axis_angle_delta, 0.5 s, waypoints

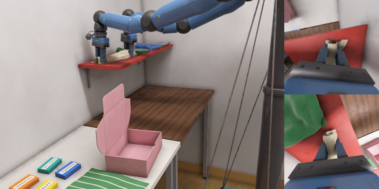R 708 -28 381, 7 -2 -100, -96 25 -7, 29. L 760 176 381, 9 4 -100, 96 -26 7, 29. Base. Camera -203 1314 642, 50 -81 -31, -86 -51 -5

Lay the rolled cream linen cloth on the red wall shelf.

right position: -0.1 0.1 -0.3; rotation: 0.39 -0.92 0.01 0.1; gripper: 1.9
left position: -0.1 -0.1 -0.3; rotation: -0.90 0.38 0.19 0.1; gripper: 2.0
base: 0.1 0.1 0.0
